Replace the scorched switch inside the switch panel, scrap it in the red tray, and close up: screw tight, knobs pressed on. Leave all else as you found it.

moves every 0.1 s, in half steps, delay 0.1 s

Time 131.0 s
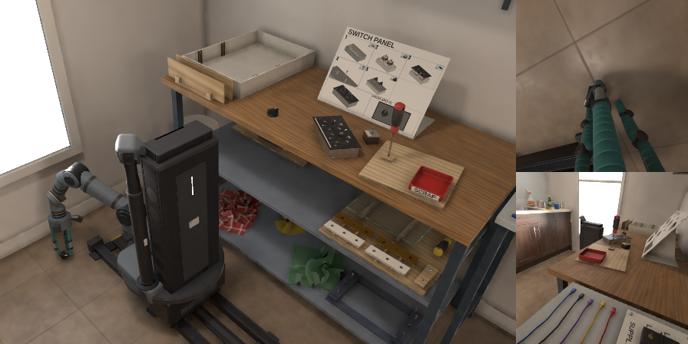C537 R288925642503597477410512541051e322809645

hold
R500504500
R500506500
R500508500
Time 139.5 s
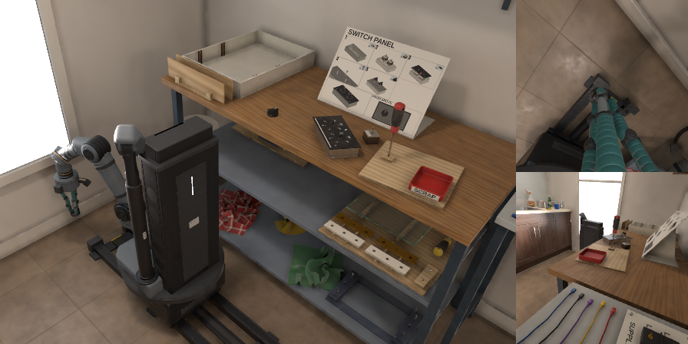C537 R307865653500600500434500575020e354764632

R499454502e503460499
R500460500e500462500
R500462500e500462500
R500464500e500462500
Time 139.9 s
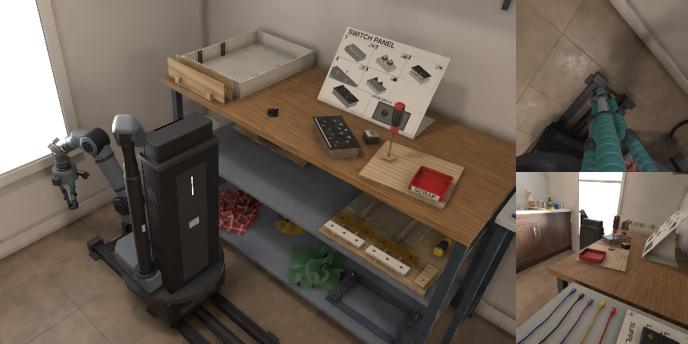C537 R307854653500600500434500575020e355755631

R500464500e500462500
R500464500e498462499
R500460500e500460500
R500458500e500460500
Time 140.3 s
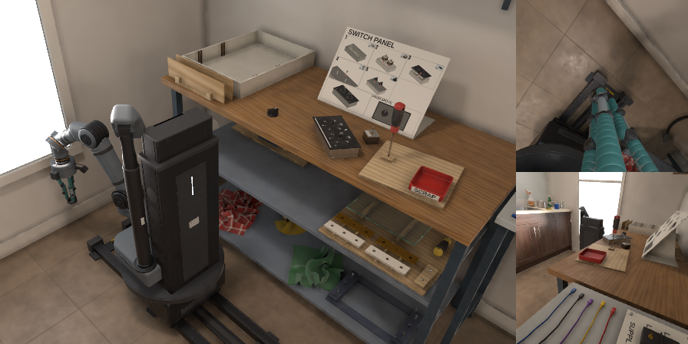C537 R307845653500600500434500575020e354744631

R499460502e500460500
R500462500e499460502
R500460500e500458500
R500460500e500458500
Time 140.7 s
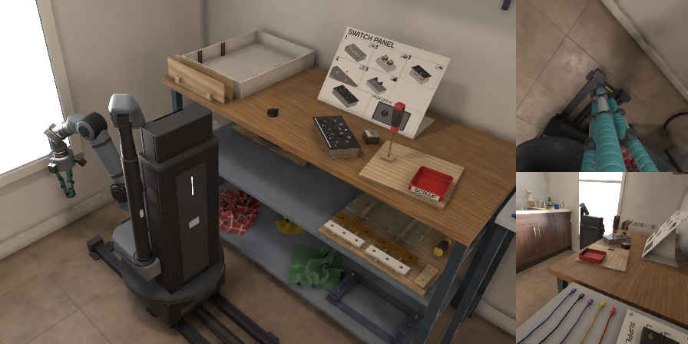C537 R307837653500600500434500575020e354738632

R498458499e500458500
R500458500e500458500
R500456500e501458498
R500458500e500460500
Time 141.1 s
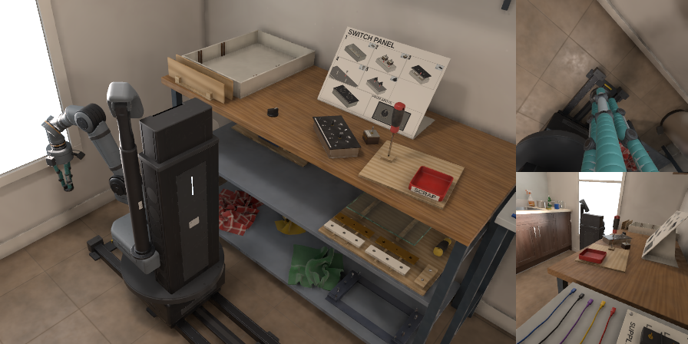C537 R307828653500600500434500575020e354728632

R500460500e500460500
R500462500e500460500
R500464500e500460500
R500460500e500460500
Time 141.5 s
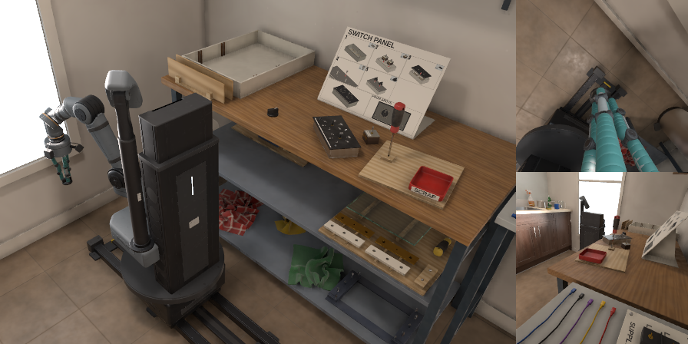C537 R307819653500600500434500575020e354719631

R500460500e500460500
R500458500e502460501
R500460500e500460500
R500460500e500458500
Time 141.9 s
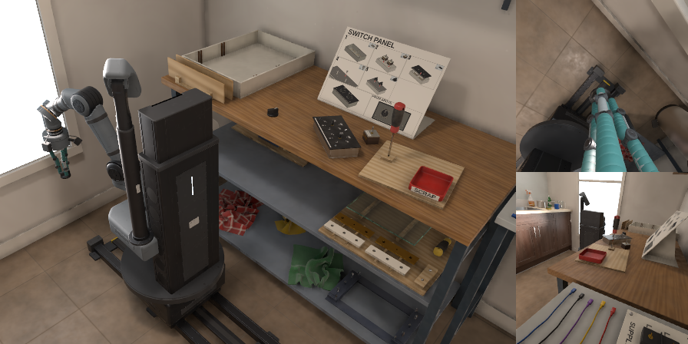C537 R307809653500600500434500575020e355708631

R500460500e500458500
R500460500e500458500
R500456500e500458500
R500458500e500458500
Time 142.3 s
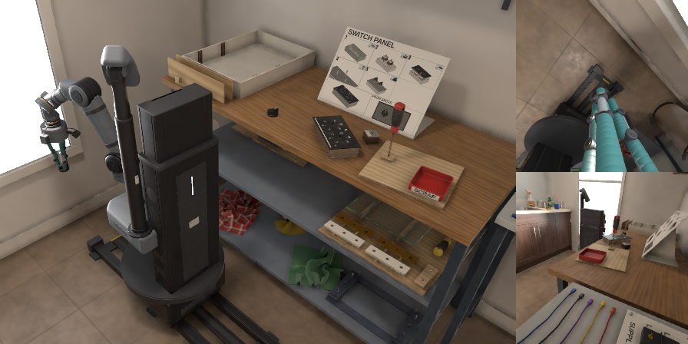C537 R307801653500600500434500575020e354701632

R500460500e500458500
R500460500e500458500
R500458500e500458500
R500456500e501458498
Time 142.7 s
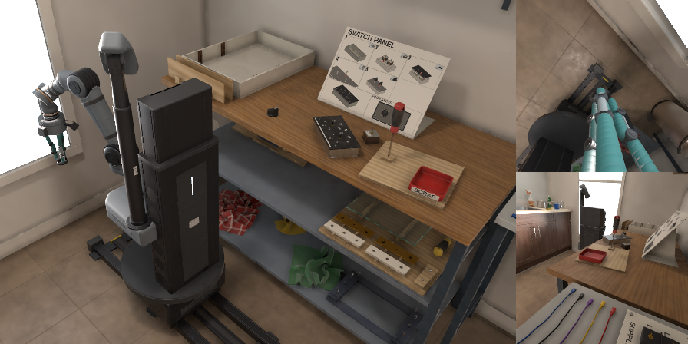C537 R307791653500600500434500575020e354692632

R500458500e500460500
R500462500e500460500
R500466500e497460501
R500472500e496462501
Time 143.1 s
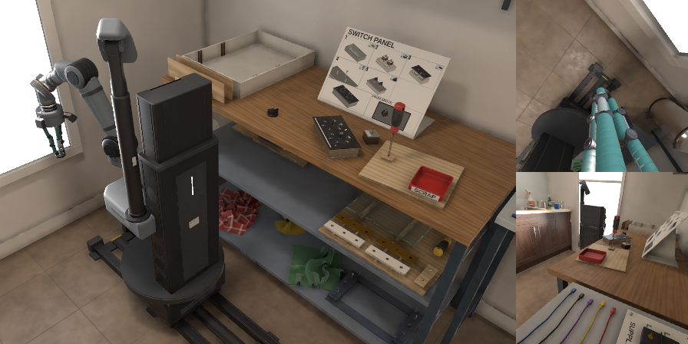C537 R307782653500600500434500575020e354683631

R500478500e497472501
R500486500e500484500
R500492500e502492501
hold
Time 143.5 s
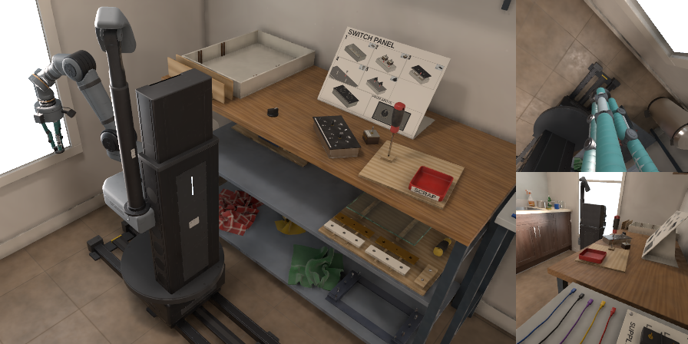C537 R307778653500600500434500575020e354677632

hold
hold
R500496500
R500492500
R500488500e501488498
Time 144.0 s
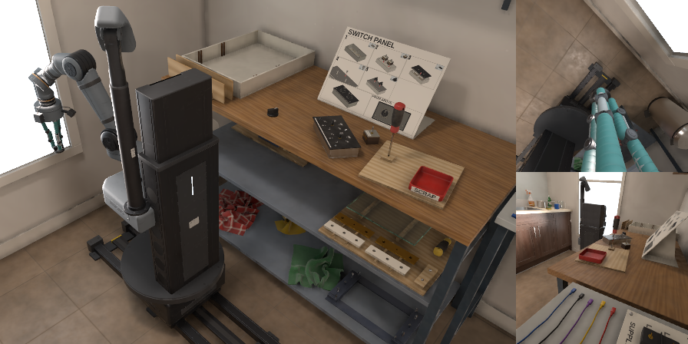C537 R307777653500600500434500575020e354676632

R500482500e498478499
R500474500e500472500
R500468500e500468500
R500462500e500462500
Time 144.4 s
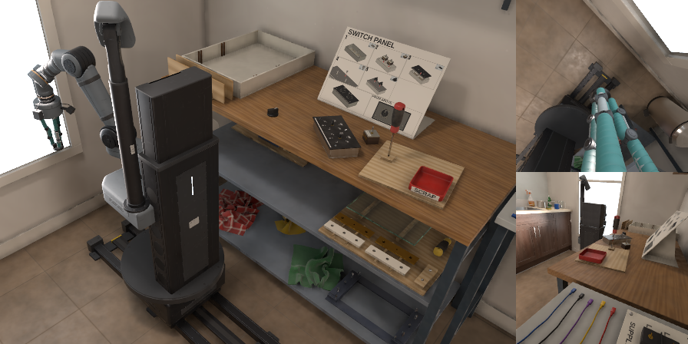C537 R307773653500600500434500575020e354672632

R500458500e502458501
R500452500e503458499
R500448500e505458498
R500456500e503460499
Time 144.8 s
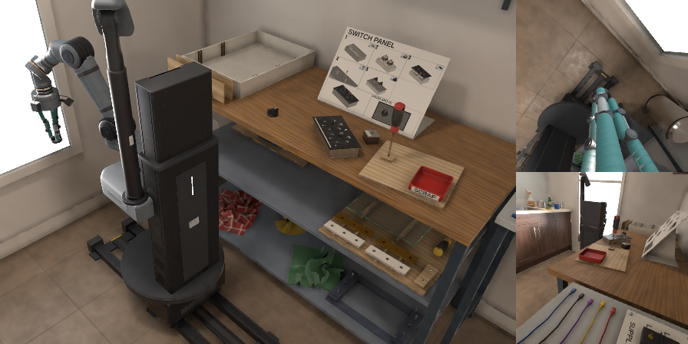C537 R307763653500600500434500575020e354663632

R500462500e500462500
R500464500e500462500
R500460500e500460500
R500460500e500458500
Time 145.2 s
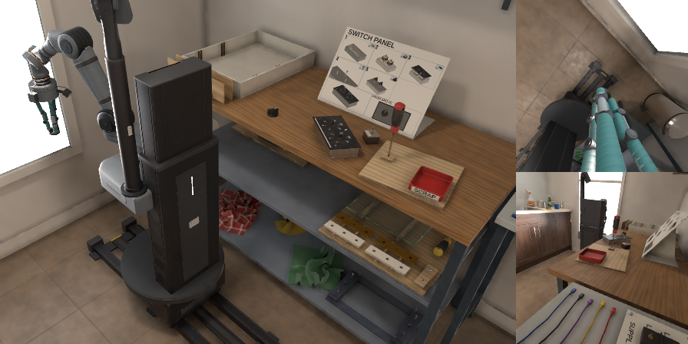C537 R307754653500600500434500575020e354655631

R500458500e500458500
R500458500e500458500
R500460500e500458500
R500458500e500458500
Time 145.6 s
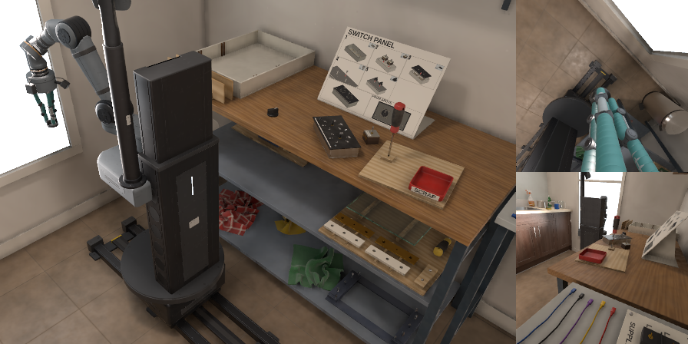C537 R307745653500600500434500575020e354645631

R500456500e501458498
R500458500e500460500
R500462500e500460500
R499462502e500460500
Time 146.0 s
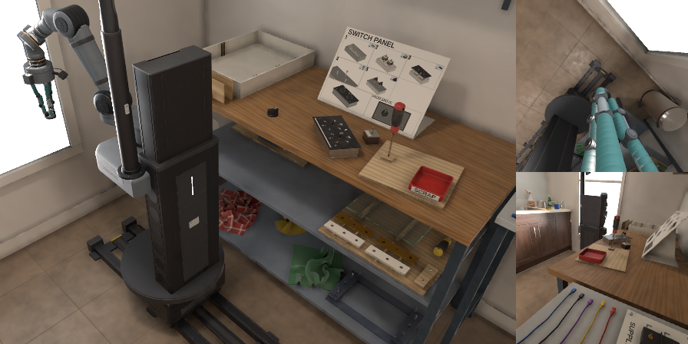C537 R307735653500600500434500575020e355636631

R500462500e500460500
R500458500e502460501
R500458500e502460501
R500460500e500460500
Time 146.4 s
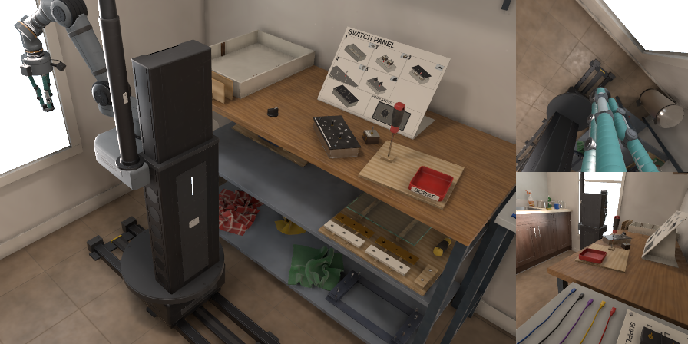C537 R307725653500600500434500575020e355625632

R500462500e500460500
R500462500e500460500
R500460500e501460498
R500460500e501460498
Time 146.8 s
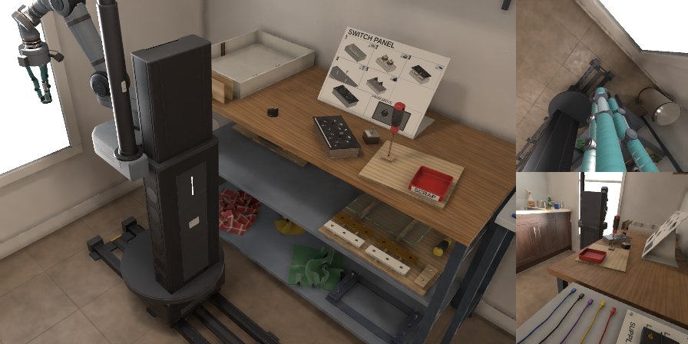C537 R307717653500600500434500575020e354616631

R500462500e500460500
R500460500e500460500
R500458500e502460501
R500460500e500460500
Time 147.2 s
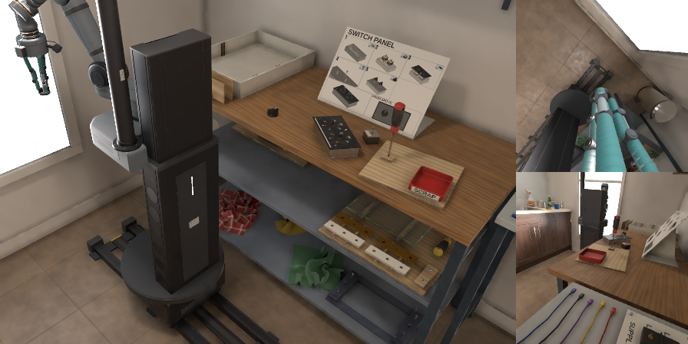C537 R307709653500600500434500575020e354610631

R500460500e500460500
R500460500e500460500
R500460500e500460500
R500462500e500460500
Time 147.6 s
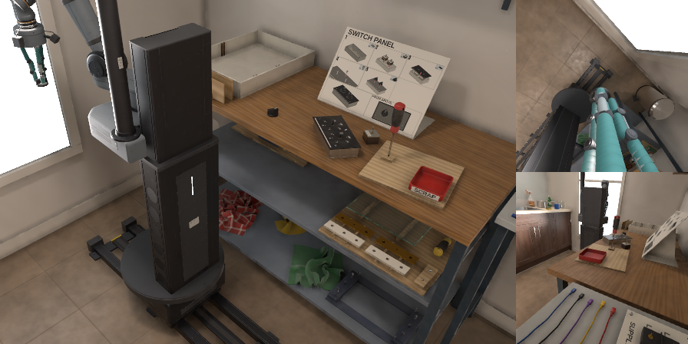C537 R307699653500600500434500575020e354598631

R500462500e500460500
R500460500e500460500
R500460500e500460500
R500460500e500460500
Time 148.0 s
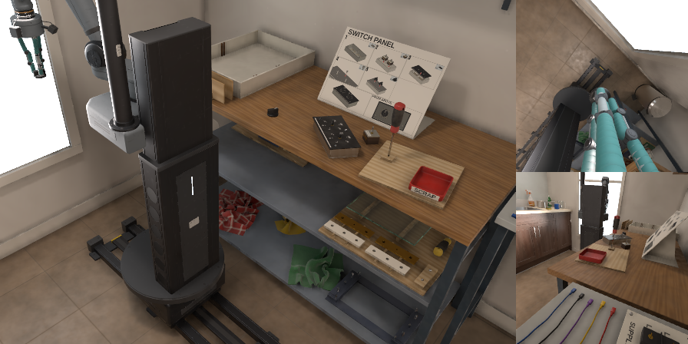C537 R307690653500600500434500575020e354590632

R500462500e500460500
R500466500e498460499
R500472500e496462501
R500478500e497472501
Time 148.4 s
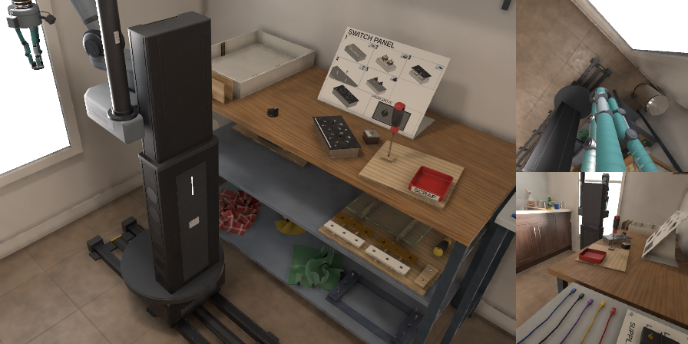C537 R307683653500600500434500575020e354583632

R500486500e500484500
R500492500e502492501
hold
hold
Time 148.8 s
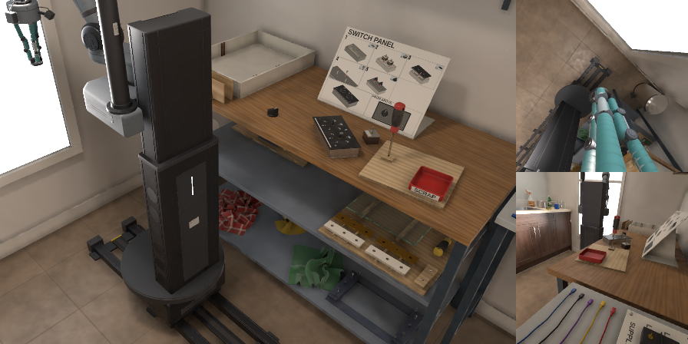C537 R307680653500600500434500575020e354579632

hold
B498500500
B493500500
B486500500
B479500500
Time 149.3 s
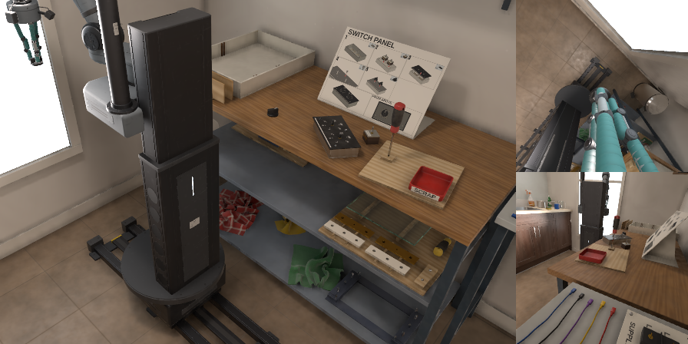C537 R307680653500600499434501575020e355579631

B472499500
B465499500
B459500500
B454499499
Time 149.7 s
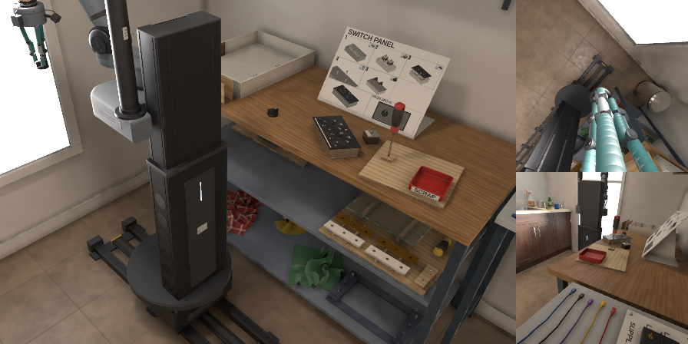C537 R316680645500600499434501575020e363579623

B449498499
B444499500
B440499500
B436499499
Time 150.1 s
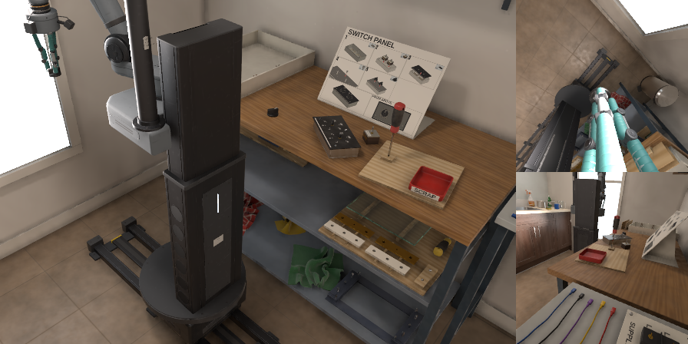C537 R333680630500600499434501575020e380579608

B434499499
B432498500
B430498500
B429498499
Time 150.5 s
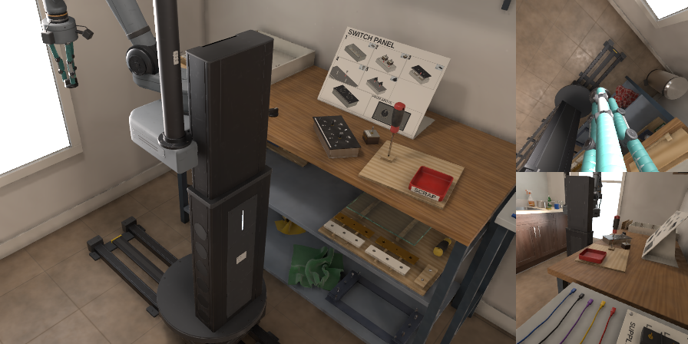C537 R354680610500600500434500575020e401579588

B429499499
B430499500
B432498500
B434498500
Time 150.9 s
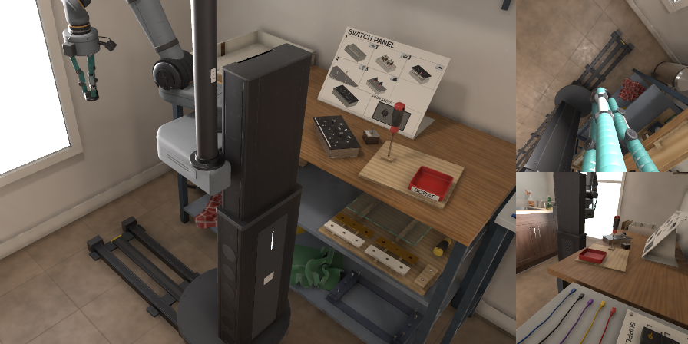C537 R377680588500600500435500576020e424579566

B437498499
B440499499
B445499500
B450498500
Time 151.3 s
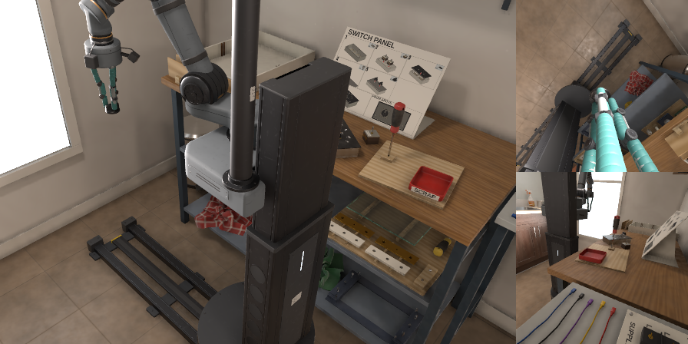C537 R398679569500600500435500576020e445579547

B455499500
B460499500
B467499500
B474500499
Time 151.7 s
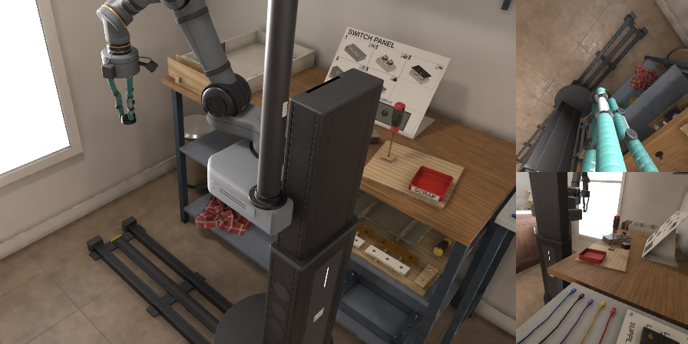C537 R413679555500600500435500576020e460579533

B480499499
B487499500
hold
hold
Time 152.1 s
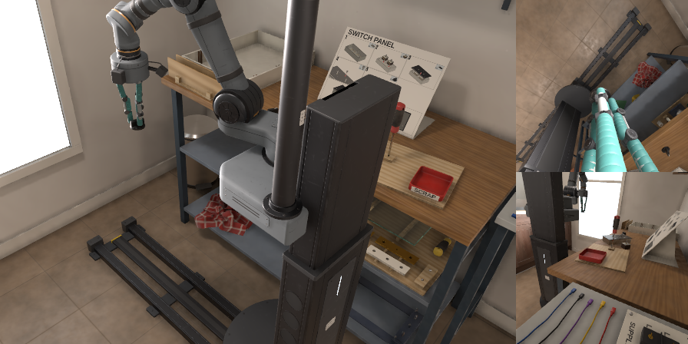C537 R421679549500600500435500576020e467579527

R497502501
hold
hold
hold
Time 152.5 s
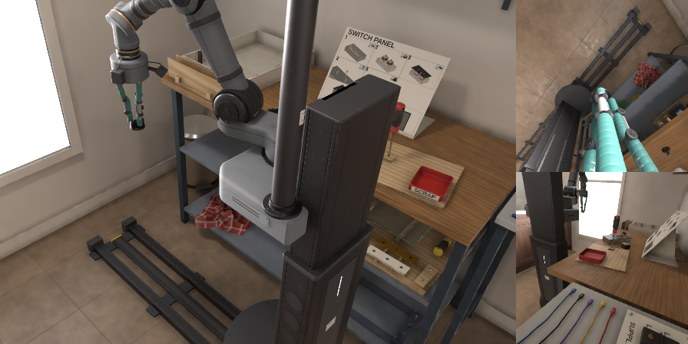C537 R420680549500600499435501576020e467579527

hold
R535504533500504500500
R572506567500510500500
R588506583499512502500
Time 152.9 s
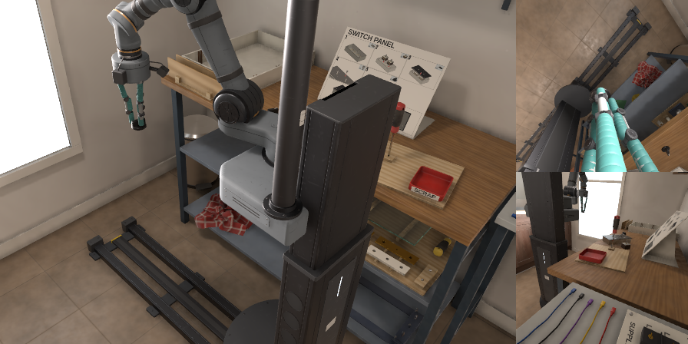C537 R423680551501600500436500577020e469578528

R588506581500510500500
R583508577501510498500
R583508577501510498500
R585508578501510498500
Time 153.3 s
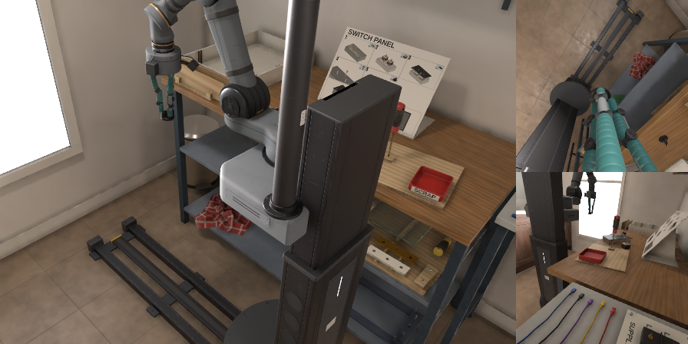C537 R442681569499600500442500582020e480576537

R586508576501512498500
R588508570501512498500
R590510565501510498500
R594510560501510498500
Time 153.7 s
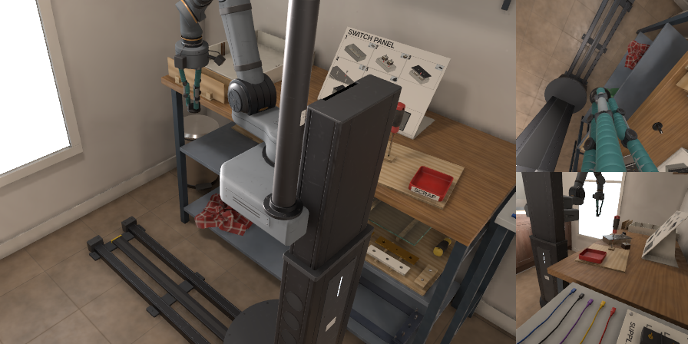C537 R463684588500600499450501587020e492577550

R595510556502510501500
R598512548502512501500
R601514543501512498500
R604514536501510498500
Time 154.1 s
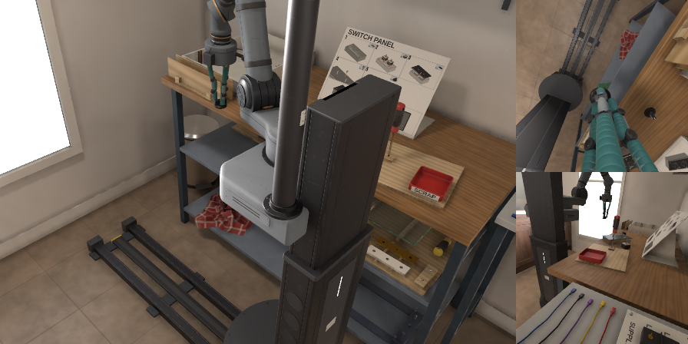C537 R482686598499600500456500590020e500577555

R606516530501510498500
R610516525501512498500
R612518524501512498500
R611518521501510498500
